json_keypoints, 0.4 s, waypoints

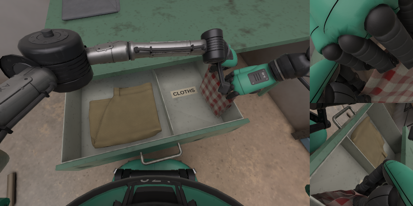R 393 -262 809, 25 2 -97, -23 97 -4, 0, tips 15 40 125, 23 52 126, 4 53 126, -13 47 122, -28 49 109. L 509 -233 805, 39 6 -92, -23 97 -4, 0, tips 16 -37 125, 22 -51 126, 3 -49 126, -13 -47 122, -27 -49 110. Base. Head 0 52. Camera 154 -1 1215, 45 0 -89, 0 -100 0
{"right": {"points": [362.5, -264.1, 924.7, 395.3, -271.5, 809.1, 390.8, -252.1, 808.3], "thumb": [14.8, 39.5, 124.8], "index": [22.7, 51.6, 126.1], "middle": [4.2, 52.6, 126.2], "ring": [-12.8, 47.3, 121.8], "little": [-28.0, 49.2, 109.3]}, "left": {"points": [461.8, -240.4, 915.0, 506.9, -223.6, 804.7, 511.5, -243.1, 805.4], "thumb": [16.0, -36.9, 125.1], "index": [21.6, -50.9, 125.9], "middle": [3.1, -49.2, 125.6], "ring": [-12.8, -46.8, 121.9], "little": [-27.1, -48.7, 109.7]}, "base": [0.0, 0.0, 0.000], "head": [-0.001, 0.906]}

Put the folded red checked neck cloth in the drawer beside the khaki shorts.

{"right": {"points": [334.5, -149.9, 840.0, 374.2, -185.0, 731.9, 369.9, -166.4, 726.1], "thumb": [19.5, 74.3, 107.0], "index": [18.6, 31.5, 117.2], "middle": [4.9, 41.0, 120.3], "ring": [-12.6, 47.4, 121.2], "little": [-27.7, 49.7, 109.3]}, "left": {"points": [436.1, -128.1, 831.3, 486.8, -138.2, 722.5, 491.3, -156.8, 728.2], "thumb": [19.6, -72.1, 107.4], "index": [18.7, -30.1, 115.9], "middle": [4.7, -39.4, 120.3], "ring": [-12.8, -46.7, 121.9], "little": [-27.0, -48.7, 109.7]}, "base": [-0.2, 0.0, 0.000], "head": [-0.001, 0.904]}
